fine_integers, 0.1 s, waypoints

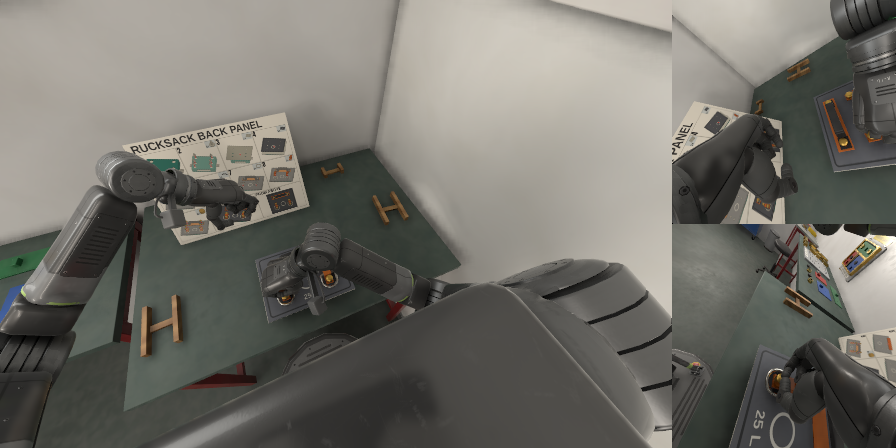R 273 21 897, 0 0 -100, 26 97 0, 0, tips 17 42 105, 19 51 106, 7 44 65, -10 42 58, -22 41 52. L 443 63 1022, 0 -1 -100, -29 96 0, 15, tips 17 -26 106, 17 -68 108, 7 -43 74, -10 -40 66, -21 -39 60. Base. Head -23 55. Camera 58 -27 1465, 53 -22 -82, -39 -92 0
27316,2121,89709,4045,31123,-5,0,1690,4153,10458,1941,5143,10582,684,4419,6518,-969,4225,5776,-2169,4096,5234,44345,6298,102243,4603,-31032,76,1483,1685,-2594,10605,1706,-6804,10797,663,-4350,7388,-956,-3995,6572,-2100,-3882,5965,0,0,0,-3992,9594

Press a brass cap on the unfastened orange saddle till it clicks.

27222,1991,88275,4051,31136,-68,0,2153,6315,8867,2457,3308,9182,684,4417,6314,-1069,4323,5586,-2169,4195,5037,44246,6261,102274,4604,-31032,60,1463,1679,-2535,10596,1686,-6834,10746,663,-4352,7401,-962,-4009,6554,-2074,-3880,5964,3,4,-2,-3861,9587
